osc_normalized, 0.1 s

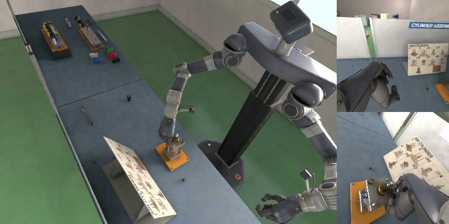R 543 -92 148, -1 0 -100, 72 69 0, 9, tips 17 30 106, 18 64 108, 6 44 74, -10 40 66, -22 39 59. L 484 398 311, 10 -61 -79, -98 -18 1, 9, tips 18 -30 106, 18 -64 107, 6 -43 74, -10 -40 66, -22 -39 59. Base. Camera 999 371 1122, -44 -48 -76, -82 57 11

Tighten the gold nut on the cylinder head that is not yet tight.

[0.001, 0.002, 0.000, 0.000, 0.000, 0.000, 0.81, -0.013, -0.002, 0.001, 0.000, 0.000, 0.000, 0.000, 0.000, 0.000, 0.000, 0.000, 0.000, 0.000, 0.000, 0.000, 0.001, 0.003, -0.002, 0.000, 0.000, 0.000, 0.82, 0.000, 0.000, 0.000, 0.000, 0.000, 0.000, 0.000, 0.000, 0.000, 0.000, 0.000, 0.000, 0.000, 0.000, 0.000, -0.002, 0.001, 0.000]
